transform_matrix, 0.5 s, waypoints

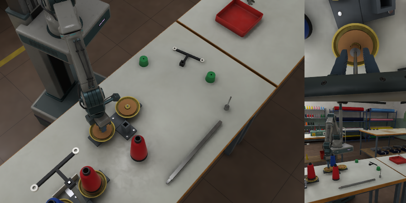R 454 -334 70, 1 -1 -100, 92 -40 1, 31. Base. Camera 911 -770 1264, -23 46 -86, 89 46 0
matrix: 0.397 0.918 0.005 0.454 0.918 -0.397 -0.009 -0.334 -0.006 0.009 -1.000 0.070; gripper: 0.031
base: 0.000 0.000 0.000

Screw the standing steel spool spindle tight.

matrix: -0.677 0.736 0.013 0.455 0.736 0.677 -0.005 -0.334 -0.013 0.006 -1.000 0.071
